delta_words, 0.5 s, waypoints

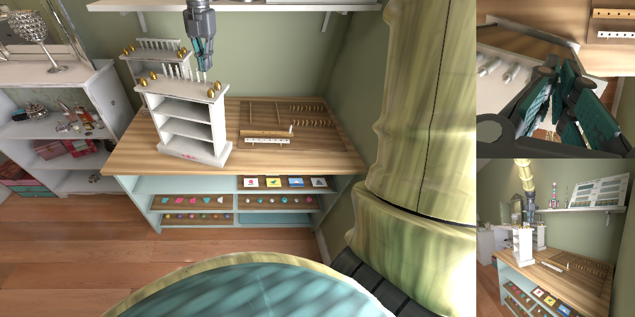R -111 250 677, 0 100 0, 95 0 -30, 5. Base. Camera 614, 0 73 69, 100 0 0

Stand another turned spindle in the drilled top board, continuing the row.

R left 1 down 1 tipaway 0 open 15
